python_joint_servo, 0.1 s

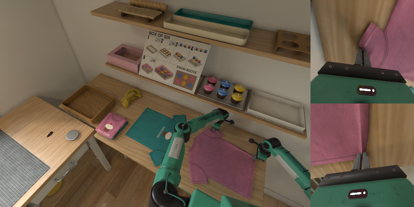R joints 70 30 -80 75 73 -85 -46, 688 -184 15, 1 0 -100, 100 1 1, 5. L joints 75 12 -83 45 77 -81 -57, 779 134 15, 1 0 -100, -100 0 -1, 3. Torso joints 678. Base. Camera -46 216 1091, 58 33 -75, 49 -87 0
right.servo_j([1.222, 0.518, -1.392, 1.317, 1.272, -1.484, -0.795])
right.gripper.move(0.005)
left.servo_j([1.314, 0.214, -1.455, 0.781, 1.349, -1.422, -1.003])
left.gripper.move(0.003)
torso.move(0.678)
base.move(0.000, 0.000, 0.000)

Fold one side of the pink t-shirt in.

right.servo_j([1.221, 0.538, -1.395, 1.365, 1.240, -1.463, -0.765])
right.gripper.move(0.007)
left.servo_j([1.331, 0.250, -1.491, 0.858, 1.355, -1.393, -0.955])
left.gripper.move(0.001)
